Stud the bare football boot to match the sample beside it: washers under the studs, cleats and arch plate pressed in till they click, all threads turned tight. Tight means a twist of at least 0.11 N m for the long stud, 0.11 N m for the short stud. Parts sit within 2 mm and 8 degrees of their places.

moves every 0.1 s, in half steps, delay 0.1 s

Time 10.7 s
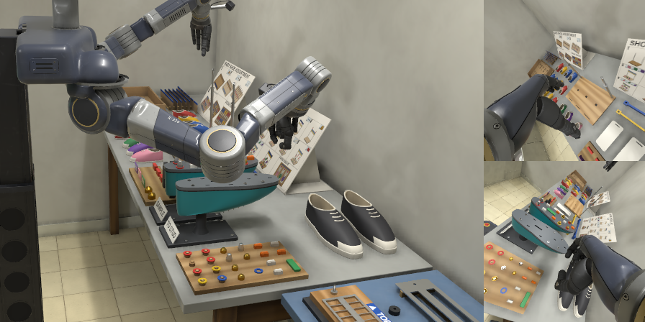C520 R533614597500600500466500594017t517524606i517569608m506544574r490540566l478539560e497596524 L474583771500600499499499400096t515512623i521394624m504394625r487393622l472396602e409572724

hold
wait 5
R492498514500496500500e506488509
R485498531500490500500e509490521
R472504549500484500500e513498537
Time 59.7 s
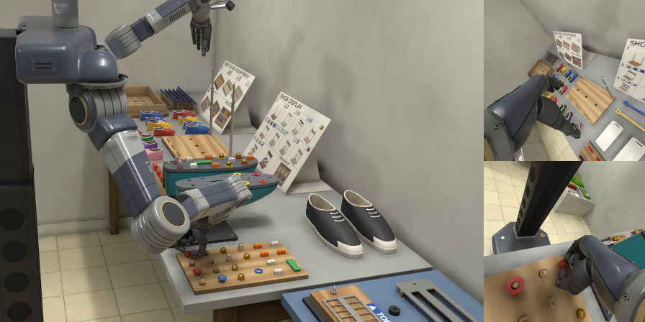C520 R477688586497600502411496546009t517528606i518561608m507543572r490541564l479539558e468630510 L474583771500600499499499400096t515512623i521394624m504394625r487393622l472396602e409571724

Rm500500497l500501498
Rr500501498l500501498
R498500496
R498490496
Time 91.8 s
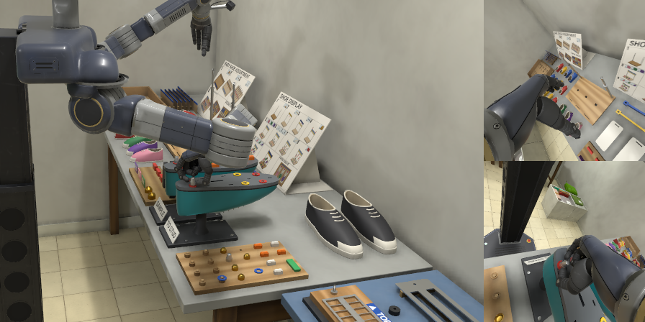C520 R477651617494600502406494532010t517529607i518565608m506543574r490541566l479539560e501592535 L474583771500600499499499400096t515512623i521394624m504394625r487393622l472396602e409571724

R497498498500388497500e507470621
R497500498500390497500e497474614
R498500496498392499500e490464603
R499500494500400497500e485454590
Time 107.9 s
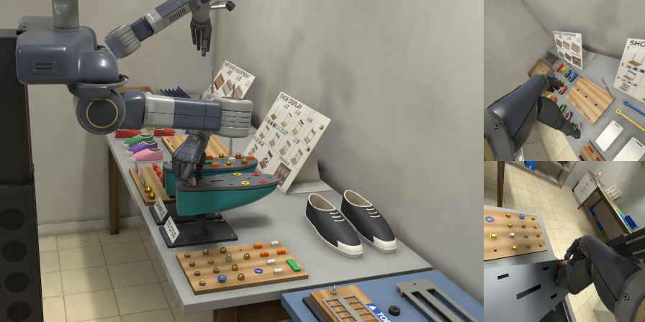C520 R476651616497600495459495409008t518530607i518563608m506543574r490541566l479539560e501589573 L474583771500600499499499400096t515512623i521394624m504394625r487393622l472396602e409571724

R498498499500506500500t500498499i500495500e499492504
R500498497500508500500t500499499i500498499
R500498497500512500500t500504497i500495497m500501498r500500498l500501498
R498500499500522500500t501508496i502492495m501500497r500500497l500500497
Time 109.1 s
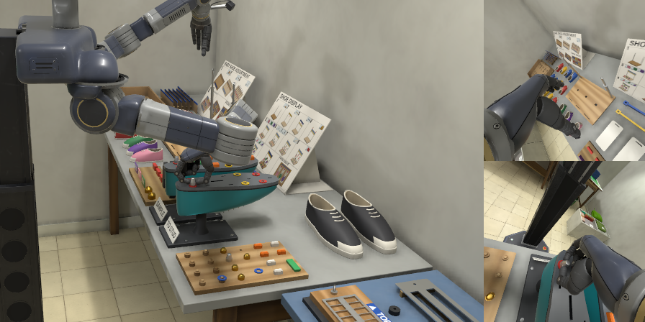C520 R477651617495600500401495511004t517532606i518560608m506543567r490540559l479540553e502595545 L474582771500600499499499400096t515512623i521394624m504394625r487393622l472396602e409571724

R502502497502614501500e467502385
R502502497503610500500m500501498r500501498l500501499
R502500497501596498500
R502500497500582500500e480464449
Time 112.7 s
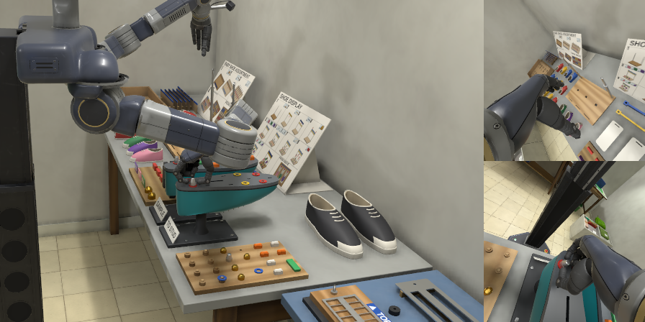C520 R477651617494600500402494480010t517529606i517565608m506543574r490540566l479539559e502597547 L474583771500600499499499400096t515512623i521394624m504394625r487393622l472396602e409571724

R498498496500386497500e496406615
R499498494498400499500e486408598
R499498494498420499500e483442569
R499500494500448500500
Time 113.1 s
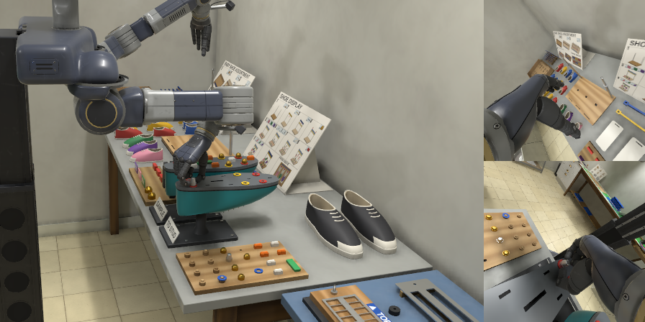C520 R476651616497600495445494417010t517529606i517565608m506543574r490540566l479539559e502582570 L474582771500600499499499400096t515512623i521394624m504394625r487393622l472396602e409571724

R500500497500476500500
hold
hold
R500500497501502498500
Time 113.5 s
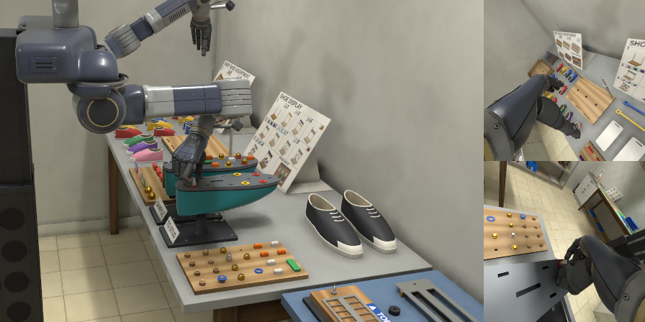C520 R476651616497600495460494408010t517529606i517565608m506543574r490540566l479539559e500579575 L474582771500600499499499400096t515512623i521394624m504394625r487393622l472396602e409571724

hold
hold
hold
hold
Re502520497
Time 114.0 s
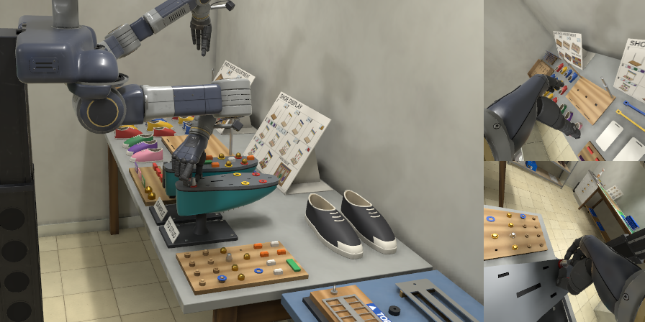C520 R476651616498600495460495409010t517529606i517565608m506543574r490540566l479539559e500579575 L474583771500600499499499400096t515512623i521394624m504394625r487393622l472396602e409571724

Re502544494
Re501554491
Rt500501500i500498500e500550490
Rt500505500i500495500
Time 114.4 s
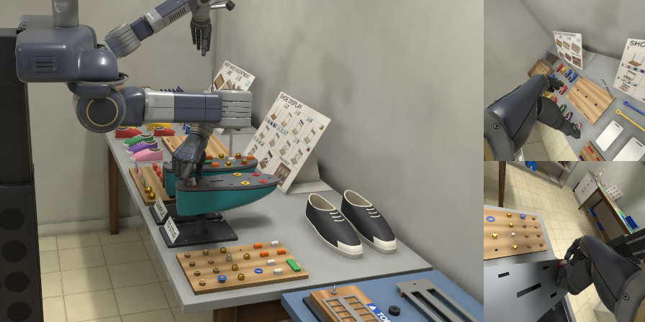C520 R477651616498600495460495409010t517529606i517565608m506543574r490540566l479539559e501586573 L474583771500600499499499400096t515512623i521394624m504394625r487393622l472396602e409571724

R497498498500502500500
R497498498500504500500i500495500
R498500496500506500500t500499500i500499500e501494498
R498500496500510500500t501502498i501496497m500500499r500500499l500500499
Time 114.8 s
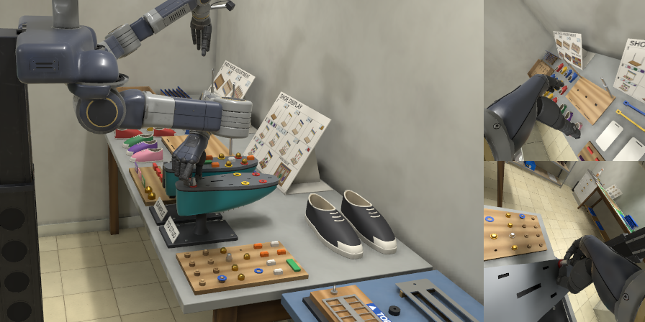C520 R476651616498600495458495409005t517532607i518561608m507543574r490540566l479539559e501590573 L474583771500600499499499400096t515512623i521394624m504394625r487393622l472396602e409571724

R498500496500516500500t501506497i501493496m500500497r500500497l500500497
R498500499500532500500t501509496i501492496l501500497
R498498499500554500500t501509496i502491496m500500497r500500497e507508466
R500500497501578498500t501509496m500500497r500500497l501501498
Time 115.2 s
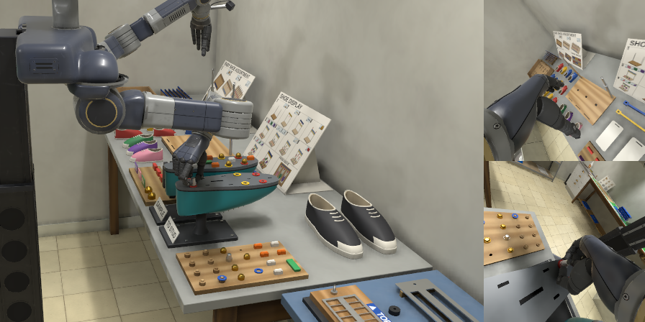C520 R476651616497600495446494416005t518532606i518560607m507543572r491540563l479539557e501590570 L474583771500600499499499400096t515512623i521394624m504394625r487393622l472396602e409571724

R501500498501598498500m500500497l500500498e510522421
R501500498502610501500m500500497r499500497l500500498e505526403
R501500498502614501500m500500497r499500497l500500498e499522388
R501500498500616500500
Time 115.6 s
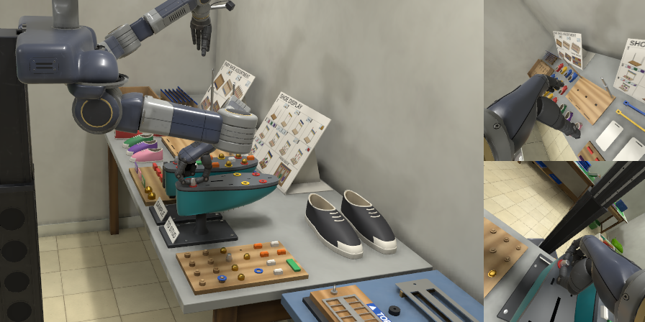C520 R477651617495600498405495470004t517532606i519560608m507544568r490540560l479540555e503594554 L474583771500600499499499400096t515512623i521394624m504394625r487393622l472396602e409571724

R501500496500616500500m500500497r500501498l500501498e478516379
R501500496502614501500
R501500496501614498500e465492391
R501500496501602498500m500501498r500501499l500501499
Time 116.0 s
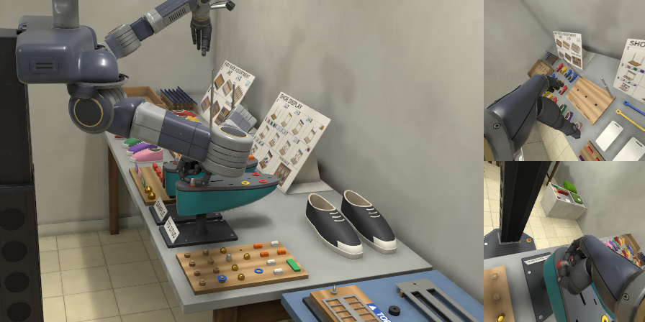C520 R477651617495600502415495553004t517533606i519560608m507544565r490541558l478541552e499597529 L474582771500600499499499400096t515512623i521394624m504394625r487393622l472396602e409571724

R501500496503586500500e475466438
R501502496500578500500
R498502496500572500500r500501499e487480471
R498502496500568500500e477546474
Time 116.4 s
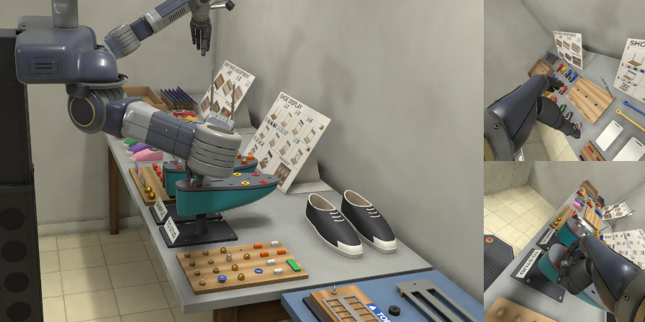C520 R478651617498600504475495597005t517533606i519560608m507545563r490542557l478542551e493589513 L474582771500600499499499400096t515512623i521394624m504394625r487393622l472396602e409571724

R498502496500568500500e464608484
R498502496498574499500e467618506
R498502496498586499500
R498500496500592497500
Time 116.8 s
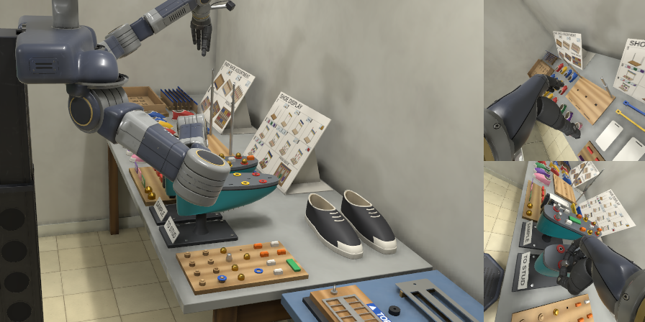C520 R478651616500600505520495598005t517533606i519560608m507545563r490542556l478542551e487606511 L474582771499600499498499400096t515512623i521394624m504394625r487393622l472396602e409571724

R500500497501582498500
R500500497501566498500
R500500497498538499500
hold
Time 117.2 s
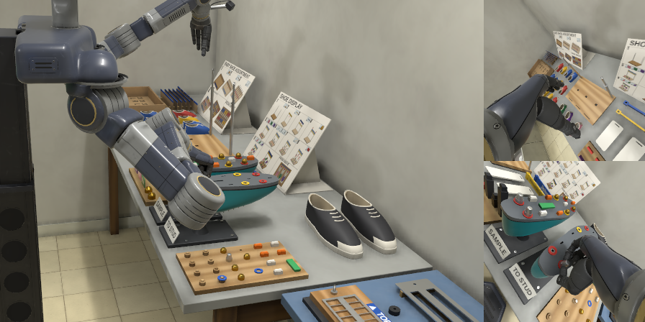C520 R478651616503600505574494567005t517533606i519560608m507545563r490542556l478542551e485624526 L474582771500600499499499400096t515512623i521394624m504394625r487393622l472396602e409571724

R500500497498502499500
hold
hold
R498500499498494499500t502507497i501493497e508490496
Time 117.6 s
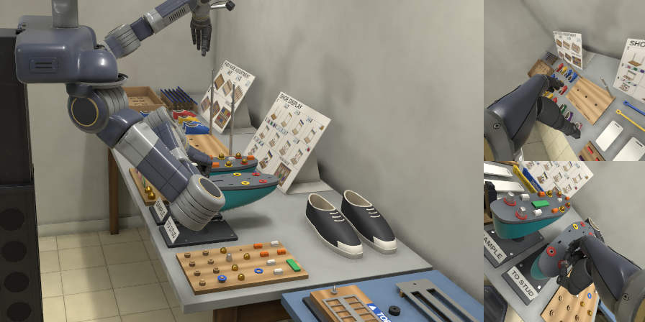C520 R478651616504600504576494565005t517533606i519560608m507545563r490542556l478542551e485624527 L474582771500600499499499400096t515512623i521394624m504394625r487393622l472396602e409571724

R498500499500484500500t500502499i500498499
R500500500500462500500t500499500i500501500
R500500500500440500500t500497501i500502500
R498502499500424500500t500496500i500503500
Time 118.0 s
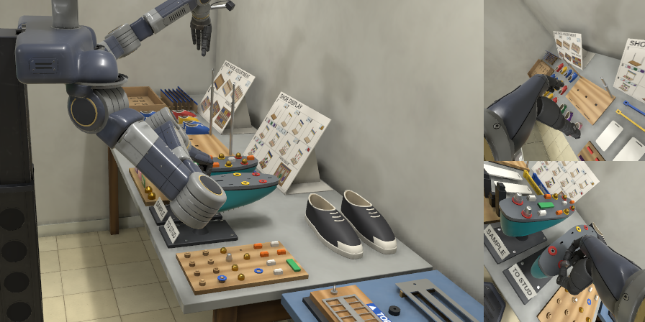C520 R478651616503600504565495575006t518532607i519561608m507545563r490542556l478542551e486620522 L474582771500600499499499400096t515512623i521394624m504394625r487393622l472396602e409571724

R498502499499416502500i500503500
R498500499500416500500
R500498500502420501500t499500500m500499503r500499502l500499502
R500498500502424501500t500501500i499501500m500499507r500497503l501498503
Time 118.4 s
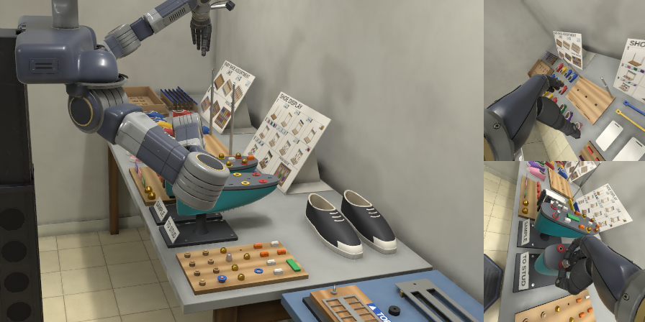C520 R477652616501600504512496599011t518528607i519564608m507545563r490542556l478542551e488604511 L474582771500600499499499400096t515512623i521394624m504394625r487393622l472396602e409571724

R502496501502422501500m500499509r500498506l501497504e517494522
R499496502502414501500r500499504l501499505e513542541
R494498501502408501500m500500505r500500503
R494500501502398501500r500500502l500500503
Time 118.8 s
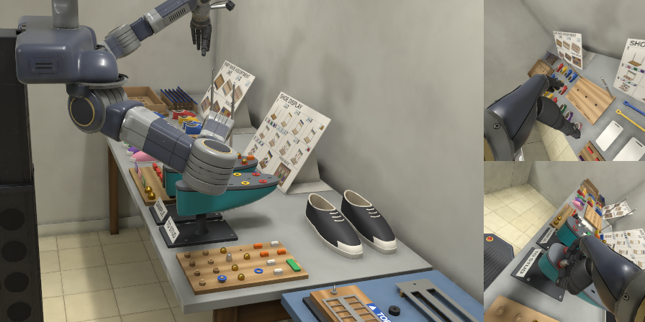C520 R478651617498600504454496589010t518529607i518565608m507543571r490540562l479539556e492601516 L474582771500600499499499400096t515512623i521394624m504394625r487393622l472396602e409571724

R496500499500388500500r500500502
R496500499500384500500r500500502l500500502e540482620
R496500499500382500500r500500502e535462623
R495500497500382500500e524458625
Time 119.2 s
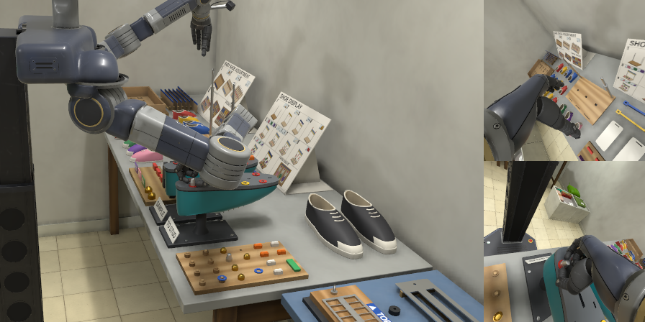C520 R477652617495600502404495528010t518529607i518565608m507543574r490540564l479539559e499602536 L474583771500600499499499400096t515512623i521394624m504394625r487393622l472396602e409571724

R495500497498382499500r500500501e510458623
R495498497500384497500e503426620
R496498495500386497500e493402613
R499498494500402497500e484420587
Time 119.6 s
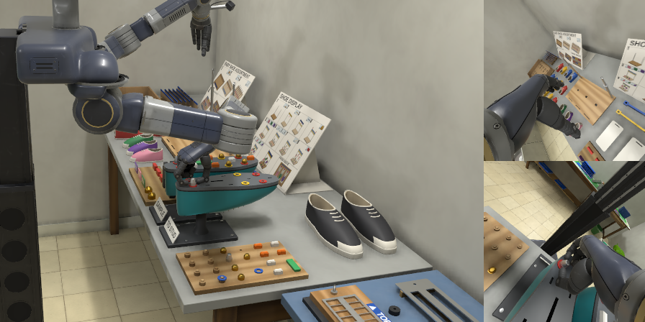C520 R476652617495600497417494444010t518529607i518565608m507543574r490540566l479539560e503591562 L474583771500600499499499400096t515512623i521394624m504394625r487393622l472396602e409571724

R499500494500424500500e484460560
R501500496500454500500
R501500496500482500500
hold
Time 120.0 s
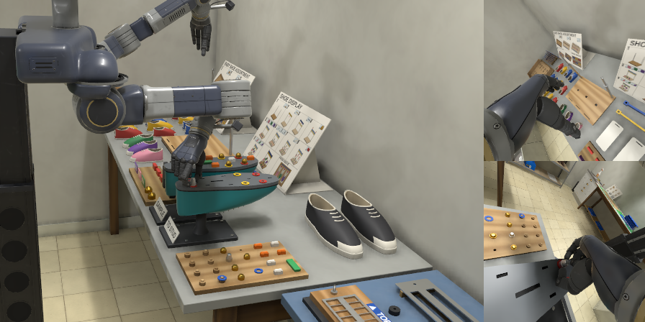C520 R476651616498600495461495408010t518529607i518565608m507543574r490540566l479539560e500579575 L474582771500600499499499400096t515512623i521394624m504394625r487393622l472396602e409571724

hold
hold
hold
hold
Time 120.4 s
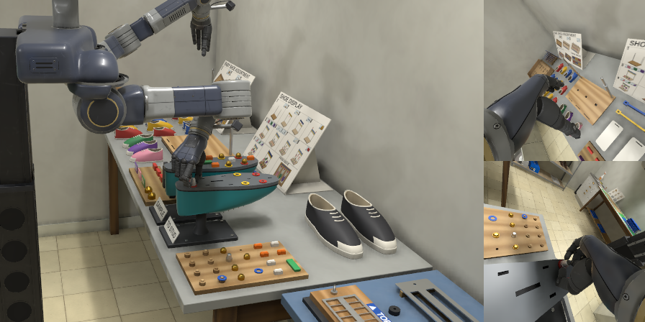C520 R476652616498600495462495408010t518529607i518565608m507543574r490540566l479539560e500580575 L474583771500600499499499400096t515512623i521394624m504394625r487393622l472396602e409571724

R497498498
hold
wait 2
Re500506500
Re501524496 Le506502499
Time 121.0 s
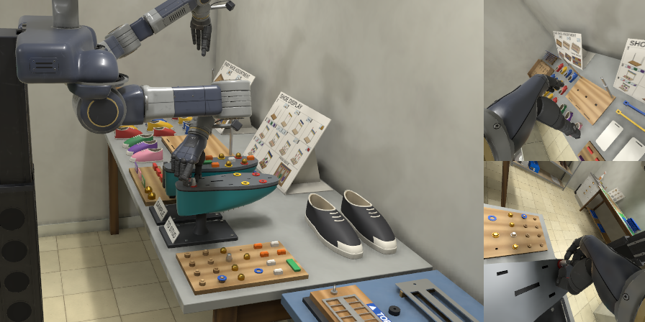C520 R476651616498600495462495408010t518529607i518565608m507543574r490540566l479539560e500580575 L474583771500600499499499400096t515512623i521394624m504394625r487393622l472396602e409571724

Re502536494
Rt500505500i500495500e501530496
hold
R500500497501502498500i501495500
